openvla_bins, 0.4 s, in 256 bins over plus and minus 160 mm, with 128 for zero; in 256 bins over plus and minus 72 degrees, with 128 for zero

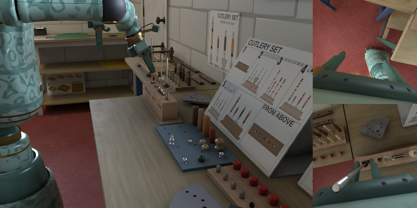R -18 -140 1231, 45 81 39, 24 31 -92, 29. L -258 -268 1422, 1 94 33, 24 32 -92, 110. Base. Camera 402, -1 -94 -33

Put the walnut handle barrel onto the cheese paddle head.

109 126 116 128 129 128 67 128 128 128 128 128 128 255 128 128 128
